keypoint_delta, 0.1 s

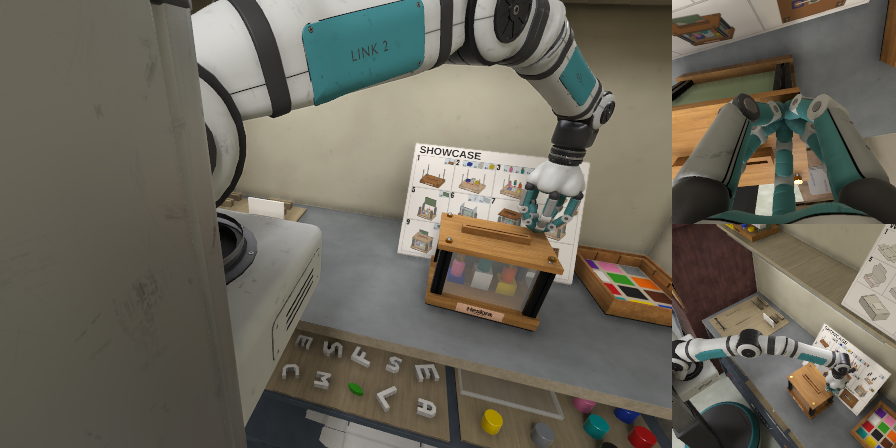R 479 305 629, 1 100 0, 13 0 -99, 1, tips 0 -9 144, 9 -3 144, 5 7 144, -5 7 144, -9 -2 144. Base. Camera 486, 3 46 89, 100 -6 0

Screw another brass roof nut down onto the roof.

R500504501508500493492500504t500503499i495502497m497497498r503495497l505501498 B500500500
